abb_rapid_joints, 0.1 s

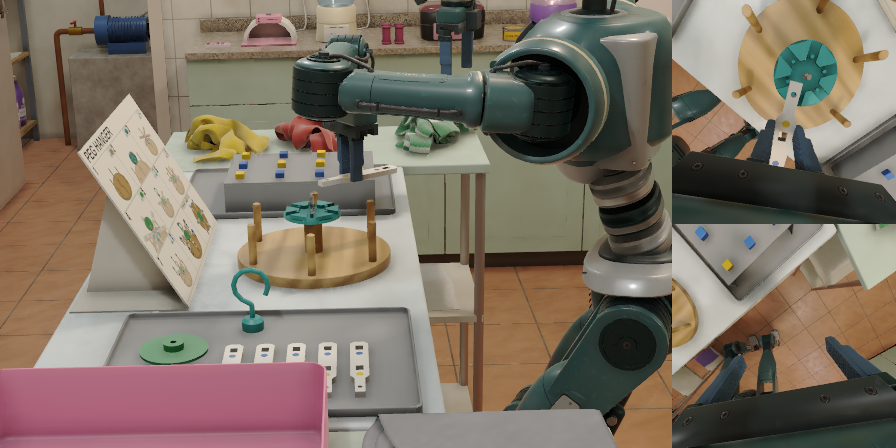R joints -13 127 23 116 -54 80 -145, 364 -313 275, 0 0 -100, 0 -100 0, 110. L joints 95 25 -92 101 -85 90 -47, 428 57 155, -1 2 -100, 84 -55 -2, 25. Torso joints 384. Base. Camera -362 1761 697, 41 -85 -32, -90 -43 -3
T_ROB_R: MoveAbsJ [-12.9,127.5,23.0,116.4,-54.4,79.8,-144.9], vmax, fine, tool0;
T_ROB_R: g_MoveTo 110.0;
T_ROB_L: MoveAbsJ [95.5,24.6,-92.3,100.8,-84.6,90.2,-47.1], vmax, fine, tool0;
T_ROB_L: g_MoveTo 25.0;
Set_torso [384.3];
Set_base [0.0,0.0,0.0];

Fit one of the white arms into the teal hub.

T_ROB_R: MoveAbsJ [-12.9,127.4,22.9,116.4,-54.4,79.8,-145.0], vmax, fine, tool0;
T_ROB_L: MoveAbsJ [93.2,22.6,-93.5,98.2,-87.2,88.0,-49.6], vmax, fine, tool0;
T_ROB_L: g_MoveTo 0.3;
